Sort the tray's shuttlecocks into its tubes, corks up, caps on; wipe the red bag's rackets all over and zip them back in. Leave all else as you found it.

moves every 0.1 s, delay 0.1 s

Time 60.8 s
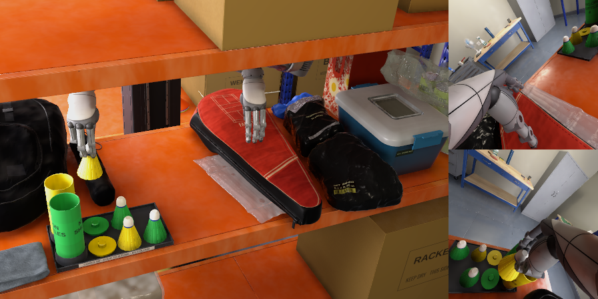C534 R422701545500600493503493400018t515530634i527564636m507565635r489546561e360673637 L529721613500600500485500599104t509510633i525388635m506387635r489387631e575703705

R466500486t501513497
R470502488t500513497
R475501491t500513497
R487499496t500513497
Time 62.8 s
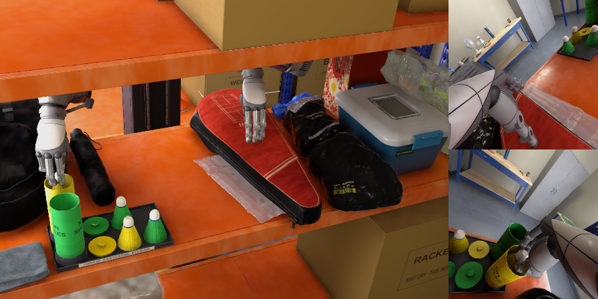C534 R406718537500600493503493400018t515530634i526564636m507565635r489546560e355678640 L529721613500600500485500599104t509510633i525388635m506387635r489387631e575703705

Rt500510498i499494499m500497499
Rt500503499i500498499m500499499
Rt500499500i500500499m500501500
Ri500501500
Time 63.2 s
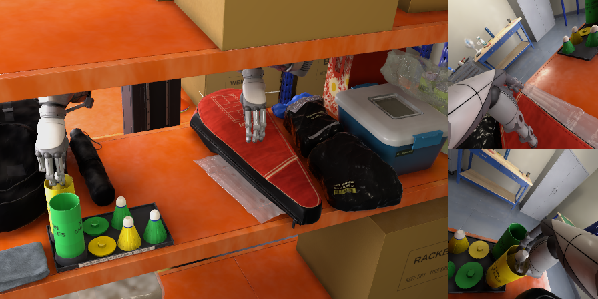C534 R406718537500600493503493400019t515530634i527565636m507565635r489546560e354677640 L529721613500600500485500599104t509510633i525388635m506387635r489387631e575703705

Rm500501500
Rt500499500i500501500m500501500
Rt500497500i499503500m500503500
Rt499493499i499508499m500508500r500499503
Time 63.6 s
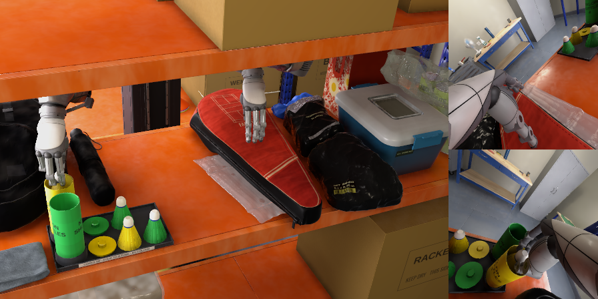C534 R406718537500600493503493400022t515528634i527566636m507567635r489546560e355677640 L529721613500600500485500599104t509510633i525388635m506387635r489387631e575703705

Rt499492499i499512499m500511500r500498506
Rt499491500i500513500m500512500r500497507
Rt499493500i500510500m500510500r500498507
Rt499496500i500506500
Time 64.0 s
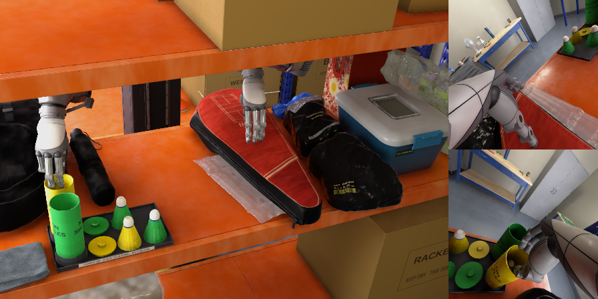C534 R406718537500600493503493400042t514520634i526578635m507578635r489544566e355677640 L529721613500600500485500599104t509510633i525388635m506387635r489387631e575703705

Rr500500503
hold
hold
Rr500500501
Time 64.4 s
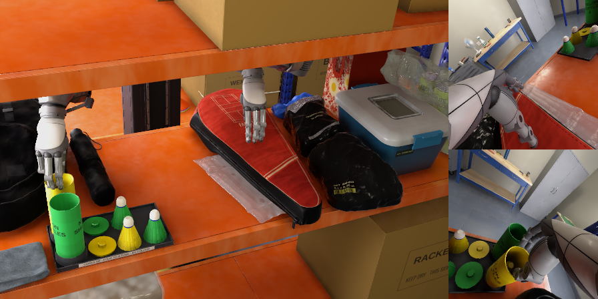C534 R406718537500600493503493400051t513516634i526584635m507584635r489543571e355677640 L529721613500600500485500599104t509510633i525388635m506387635r489387631e575703705

R501497502
R502487502
R505477502
R519479503e514496491
